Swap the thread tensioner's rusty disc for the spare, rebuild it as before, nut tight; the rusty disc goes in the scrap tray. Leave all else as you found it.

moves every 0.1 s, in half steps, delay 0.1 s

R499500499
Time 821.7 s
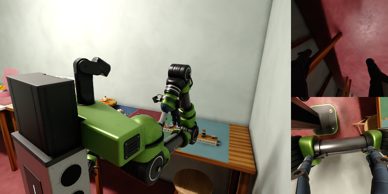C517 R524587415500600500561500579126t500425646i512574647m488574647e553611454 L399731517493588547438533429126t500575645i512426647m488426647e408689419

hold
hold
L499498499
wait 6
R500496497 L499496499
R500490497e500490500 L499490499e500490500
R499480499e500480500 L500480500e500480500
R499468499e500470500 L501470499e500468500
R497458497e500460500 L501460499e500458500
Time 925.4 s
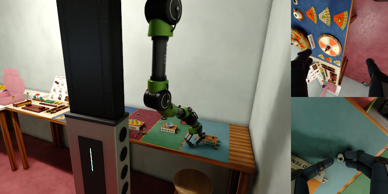C517 R581662507500600500403500475023t500479629i512520631m488520631e514563446 L387602558481588544459533415126t500575645i512426647m488426647e421560465

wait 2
Rt500504500i500496500m500496500
Rt500505500i500495500m500495500
Ri500495500m500495500
Rt500505500i500495500m500495500
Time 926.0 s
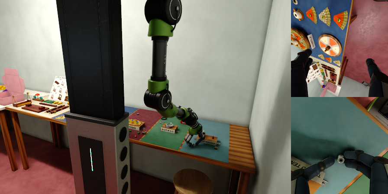C517 R581663507500600500403500475018t500482629i512517631m488517631e515563446 L387602558481588544459533415126t500575645i512426647m488426647e421560465

Rt500505500i500495500m500495500
Rt500505500i500495500m500495500
Rt500505500i500495500m500495500
Rt500502500i500495500m500495500
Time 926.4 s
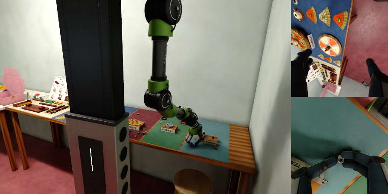C517 R581663507500600500403500475007t500488629i512512631m488512631e515563446 L387602558481588544459533415126t500575645i512426647m488426647e421560465

Rt500501499i500499499m500499499
R499500499t500503497i500498498m500498498
hold
R499494499t500504498m500497499
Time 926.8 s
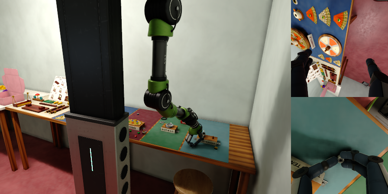C517 R581663507500600500403500475004t500488629i512510631m488510631e514563446 L387602558481588544459533415126t500575645i512426647m488426647e421560465

R499484499
R499470499i500497499
R500452500
R501426501
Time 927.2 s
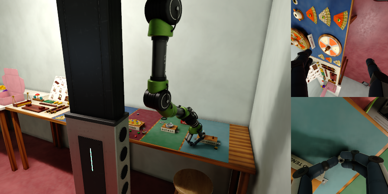C517 R581660506500600500403500475003t500489629i512510630m488510631e514563445 L387602558481588544459533415126t500575645i512426647m488426647e421560465

R507406504
R527402521
R552416541
R576440560
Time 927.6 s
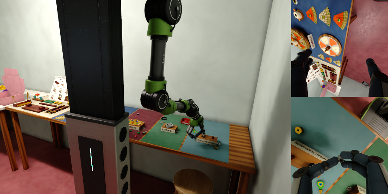C517 R582646508500600500403500475003t500489629i512510631m488510631e511563442 L387602558481588544459533415126t500575645i512426647m488426647e421560465

R589464570
R583486564
R568498551
R539512531
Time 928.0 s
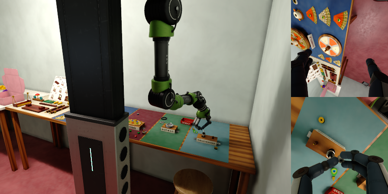C517 R596638519500600500403500475003t500489629i512510631m488510631e521564454 L387602558481588544459533415126t500575645i512426647m488426647e421560465

R517520514
R503518503
hold
R499502499
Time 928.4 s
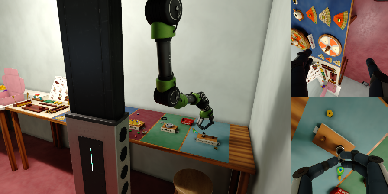C517 R602641523500600500403500475003t500489629i512510631m488510631e527563459 L387601558481588544459533415126t500575645i512426647m488426647e421559465

hold
hold
R499502499
R499504499
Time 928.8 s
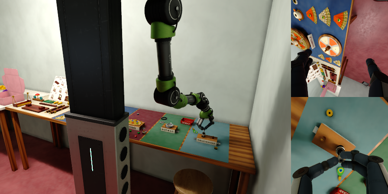C517 R602642523500600500403500475003t500489629i512510631m488510631e527563459 L387602558481588544459533415126t500575645i512426647m488426647e421560465

R499504499501502499500
R499504499
R497506497t500502499m500497497
R497506497500500500500
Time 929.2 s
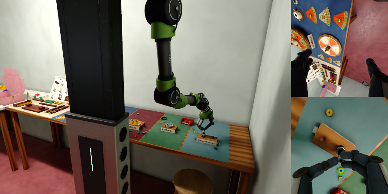C517 R602643523500600500403501476003t500489629i512510631m488510631e527563459 L387602558481588544459533415126t500575645i512426647m488426647e421560465

hold
hold
hold
R500508497
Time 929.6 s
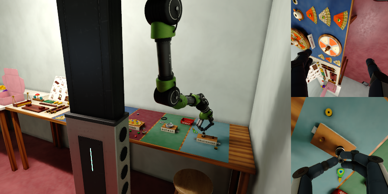C517 R602644523500600500403500476003t500489629i512510631m488510630e527563459 L387602558481588544459533415126t500575645i512426647m488426647e421560465

R500518497
R499522499
R499518499i500498499m500498500
R499512499t500501500i500499500m500499500
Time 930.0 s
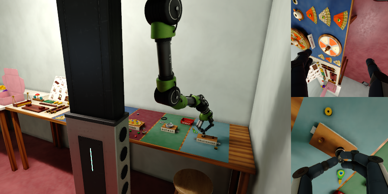C517 R602646523500600500403500476003t500489629i512510631m488510630e527563460 L387602558481588544459533415126t500575645i512426647m488426647e421560465

Rt500499500i500501500m500501500
Rt500498500i500502500m500502499
R499498499t500496500i500504500m500504500
Rt500495500i500505500m500505500
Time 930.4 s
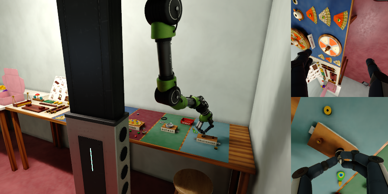C517 R602648523500600500403500476007t500487629i512511631m488511630e528563460 L387602558481588544459533415126t500575645i512426647m488426647e421560465

Rt500492500i500509500m500508500
Rt500494500i500507500m500506500
hold
hold
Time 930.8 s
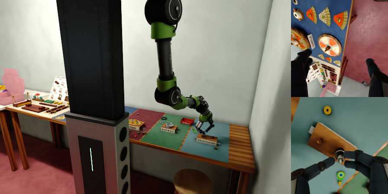C517 R602648523500600500403500476022t500480629i512519631m488519630e528563460 L387602558481588544459533415126t500575645i512426647m488426647e421560465

hold
hold
R499484499t500499500i500501500m500501501
R501468496
R509454480
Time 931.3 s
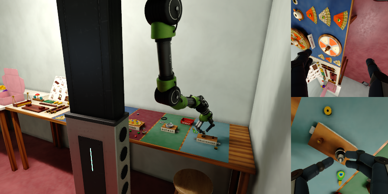C517 R602646523500600500403500476024t500479629i512520631m488520630e527563460 L387602558481588544459533415126t500575645i512426647m488426647e421560465

R517452458m500501500
R532468429
R543490407
R549514393
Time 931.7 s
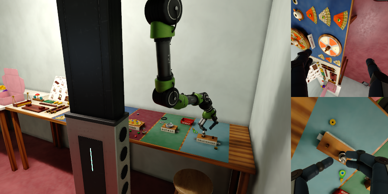C517 R605640515500600500403500476025t500478629i512521631m488521631e525563456 L387602558481588544459533415126t500575645i512426647m488426647e421559465

R549530396
R534554421
R521572451
R509570477
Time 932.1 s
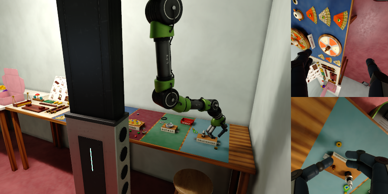C517 R613646499500600501403500476025t500478629i512521631m488521631e524563454 L387601558481588544459533415126t500575645i512426647m488426647e421560465

R503552492
R500528497
hold
hold
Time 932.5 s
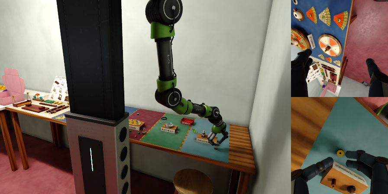C517 R614655497500600500403500476025t500478629i512521631m488521631e528563456 L387602558481588544459533415126t500575645i512426647m488426647e421560465

hold
R497512500
R497526500
R500534500
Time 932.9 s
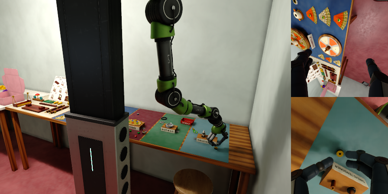C517 R614657497500600500403500476025t500478629i512521631m488521631e528563456 L387602558481588544459533415126t500575645i512426647m488426647e421560465

R500534500
R499526499
R499518499
R499508499500500500500
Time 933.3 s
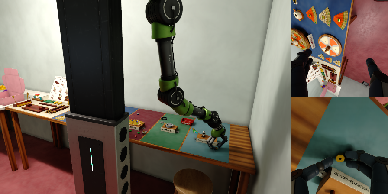C517 R614662497500600500403500476025t500478629i512521631m488521631e531563458 L387602558481588544459533415126t500575645i512426647m488426647e421560465

hold
hold
Rt500504500i500495500m500496500
Rt500505500m500495500
Rt500505500i500495500m500495500
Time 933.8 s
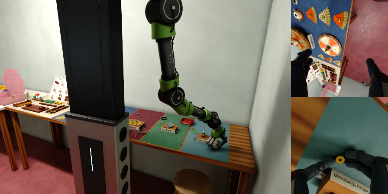C517 R614663497500600500403500476022t500480629i512519631m488519631e532562458 L387602558481588544459533415126t500575645i512426647m488426647e421560465

Rt500505500i500495500m500495500
Rt500505500i500495500m500495500
Rt500505500i500495500m500495500
Rt500501500i500494500m500495500
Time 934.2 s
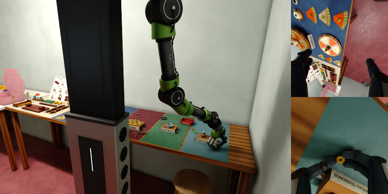C517 R614663497500600500403500476010t500486630i512513631m488513631e532562458 L387602558481588544459533415126t500575645i512426647m488426647e421560465

Rt500501499i500498499m500499499
Rt500503498i500497498m500498498
Rt500504497
R499498499t500505498m500498499
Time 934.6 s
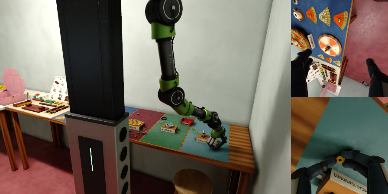C517 R614663497500600500403500476009t500486630i512512631m488512631e532562458 L387602558481588544459533415126t500575645i512426647m488426647e421560465

R499492499
R499484499
R499468499
R499450499
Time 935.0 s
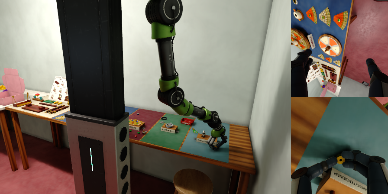C517 R614661497500600500403500476009t500487629i512513631m488513631e531563457 L387602558481588544459533415126t500575645i512426647m488426647e421560465

R499422501
R494400508
R480400537
R464418566
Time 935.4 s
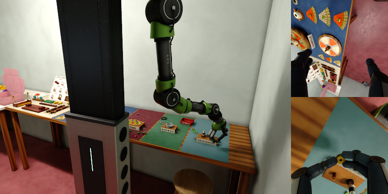C517 R613648498500600500403501476009t500487629i512513631m488513631e526563455 L387601558481588544459533415126t500575645i512426647m488426647e421560465

R451446593
R447468606
R451488599
R460500579t500502499i500496498m500496498
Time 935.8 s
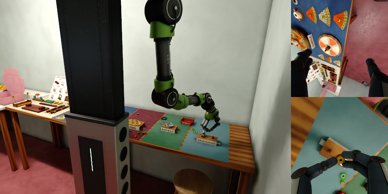C517 R605638514501600500403501476009t500487629i512513631m488513631e524563455 L387602558481588544459533415126t500575645i512426647m488426647e421560465

R476514549
R487522521
R496520504
hold
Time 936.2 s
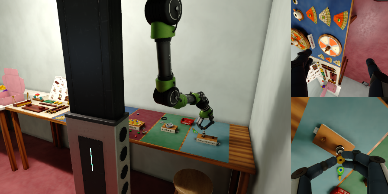C517 R601641523500600500403500476009t500487629i512513631m488513631e526563458 L387602559481588544459533415126t500575645i512426647m488426647e421560465

hold
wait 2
R497500500
R499502499
R499504499
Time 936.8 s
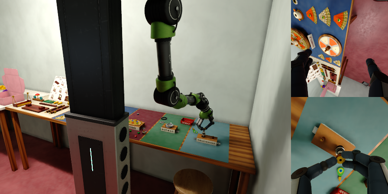C517 R601642523500600500403500476009t500487629i512512631m488513631e526563459 L387602558481588544459533415126t500575645i512426647m488426647e421560465

R499504499
R499504499
R499504499
hold
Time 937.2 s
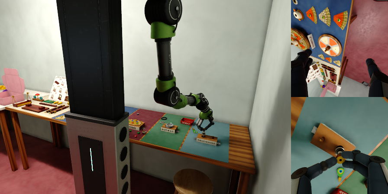C517 R601643523500600500403500476009t500487629i512512631m488513631e527563459 L387602558481588544459533415126t500575645i512426647m488426647e421560465

hold
hold
R499502499
R499504499500506500500
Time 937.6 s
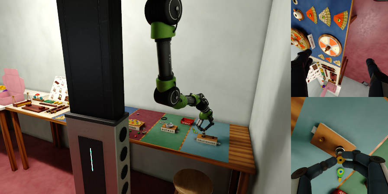C517 R601644523500600500403500476009t500487629i512512631m488513631e527563459 L387602558481588544459533415126t500575645i512426647m488426647e421560465

R499504499500540500500
R499500499500580500500
R499500499500612500500
R500500497500626500500
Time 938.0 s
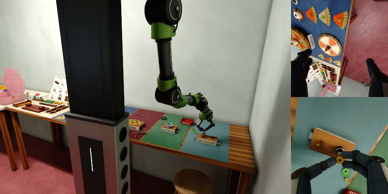C517 R601644523499600500400499504009t500485630i512512631m488512630e528562461 L387601558481588544459533415126t500575645i512426647m488426647e421560465

R500500497499630499500
R499500499499630499500
R499500499499630499500
R499498499497630500500t500504498m500499499
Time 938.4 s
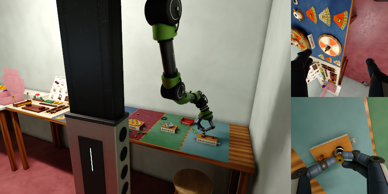C517 R601644523500600501439499579009t500485630i512512631m488511630e538558474 L387602558481588544459533415126t500575645i512426647m488426647e421560465

R499498499499630501500
R499498499499630501500
R499498499499630501500
R499498499499630501500
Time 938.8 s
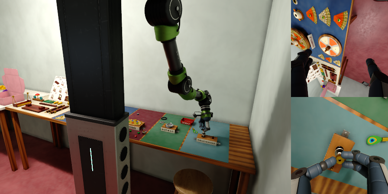C517 R601644523501600501503499600009t500485630i512512631m488512630e546554481 L387602558481588544459533415126t500575645i512426647m488426647e421560465

R497498500499630501500
R497498500501630501500
R497498500501630501500
R497498500501630501500
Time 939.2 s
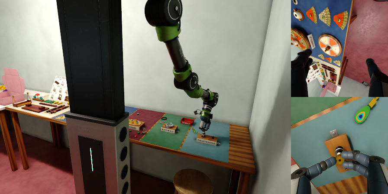C517 R601644523501600500573499569009t500485630i512512631m488512630e555550484 L387602558481588544459533415126t500575645i512426647m488426647e421559465

R497498500500630503500
R499498501501630501500
R499498501501630501500
R499498501501630501500
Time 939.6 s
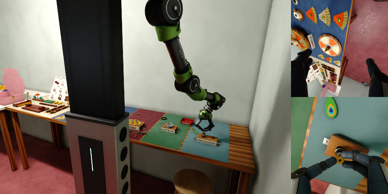C517 R601644523501600500599499487009t500485630i512512631m488512630e553554475 L387601558481588544459533415126t500575645i512426647m488426647e421559465

R500500500501630501500
R500500500501628501500
R500498500500628500500
R500498500500628500500
